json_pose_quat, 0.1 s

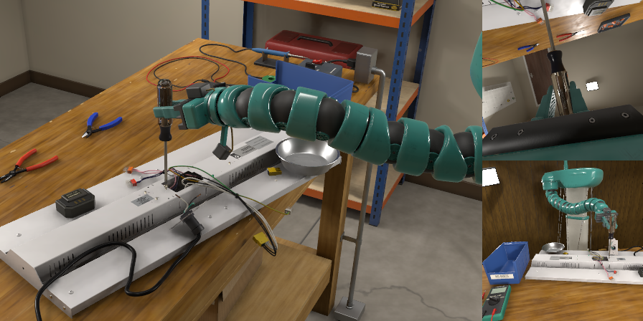R 568 594 231, 75 59 -30, -62 79 1, 25. Camera -633 849 808, 82 -28 -49, -31 -95 3
{"arm": {"position": [0.568, 0.594, 0.231], "rotation": [0.558, -0.261, 0.764, 0.195], "gripper": 0.025}}

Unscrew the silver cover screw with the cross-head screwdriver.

{"arm": {"position": [0.561, 0.586, 0.233], "rotation": [0.589, -0.170, 0.774, 0.156], "gripper": 0.000}}
